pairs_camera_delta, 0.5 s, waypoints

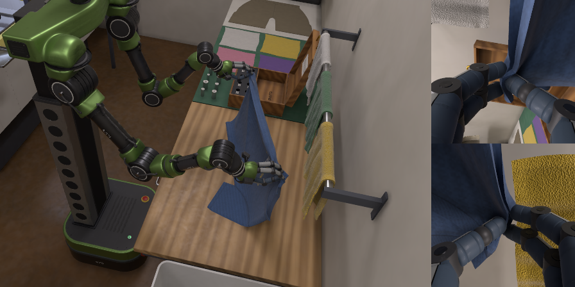R 218 115 1282, 96 14 23, 26 -69 -68, 0, tips 0 -5 144, 12 15 145, -12 8 149. L 155 -327 1707, 97 9 23, -22 69 68, 0, tips 0 10 145, 12 -5 147, -12 -5 147. Base. Camera 2128, 9 -70 -71

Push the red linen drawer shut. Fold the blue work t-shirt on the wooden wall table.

R: position x=+22 y=-54 z=-131 rotation rx=-0.9 ry=+9.3 rz=+6.4 thumb thumb_x=+0 thumb_y=+23 thumb_z=-14 index index_x=+0 index_y=-14 index_z=-6 middle middle_x=+0 middle_y=-24 middle_z=-13 | L: position x=+156 y=-46 z=-122 rotation rx=-1.2 ry=+8.6 rz=+9.0 thumb thumb_x=+0 thumb_y=-25 thumb_z=-14 index index_x=+0 index_y=+20 index_z=-11 middle middle_x=+0 middle_y=+21 middle_z=-11 | base forward=+0 left=+0 turn_left=+0.0
